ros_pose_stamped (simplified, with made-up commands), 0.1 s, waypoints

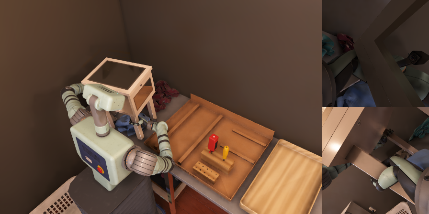R 322 165 195, -88 40 24, 41 91 0, 0, tips 10 31 98, 16 44 99, 4 38 100. L 476 402 241, -21 -98 -4, -96 19 21, 0, tips 6 -35 98, 17 -41 99, 4 -42 102. Base. Camera -327 -787 1373, 51 51 -69, 64 -76 -9
right_pose: {position: {x: 0.3225, y: 0.1648, z: 0.1948}, orientation: {x: -0.132, y: -0.603, z: -0.166, w: 0.769}}
right_gripper: {position: 0.0000}
right_thumb: {thumb_x: 0.0104, thumb_y: 0.0314, thumb_z: 0.0981}
right_index: {index_x: 0.0165, index_y: 0.0439, index_z: 0.0989}
right_middle: {middle_x: 0.0039, middle_y: 0.0377, middle_z: 0.1000}
left_pose: {position: {x: 0.4761, y: 0.4022, z: 0.2407}, orientation: {x: 0.510, y: -0.510, z: 0.378, w: 0.581}}
left_gripper: {position: 0.0000}
left_thumb: {thumb_x: 0.0057, thumb_y: -0.0351, thumb_z: 0.0978}
left_index: {index_x: 0.0170, index_y: -0.0413, index_z: 0.0992}
left_middle: {middle_x: 0.0037, middle_y: -0.0424, middle_z: 0.1024}
base: {forward: 0.0000, left: 0.0000, turn_left: 0.000}

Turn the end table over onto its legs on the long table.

right_pose: {position: {x: 0.3259, y: 0.1614, z: 0.1935}, orientation: {x: -0.130, y: -0.616, z: -0.166, w: 0.759}}
right_thumb: {thumb_x: 0.0188, thumb_y: 0.0669, thumb_z: 0.0765}
right_index: {index_x: 0.0169, index_y: 0.0284, index_z: 0.0911}
right_middle: {middle_x: 0.0040, middle_y: 0.0293, middle_z: 0.0948}
left_pose: {position: {x: 0.4797, y: 0.3983, z: 0.2408}, orientation: {x: 0.512, y: -0.517, z: 0.370, w: 0.577}}
left_thumb: {thumb_x: 0.0186, thumb_y: -0.0684, thumb_z: 0.0757}
left_index: {index_x: 0.0166, index_y: -0.0246, index_z: 0.0906}
left_middle: {middle_x: 0.0045, middle_y: -0.0290, middle_z: 0.0950}
base: {forward: 0.0001, left: 0.0007, turn_left: 0.000}
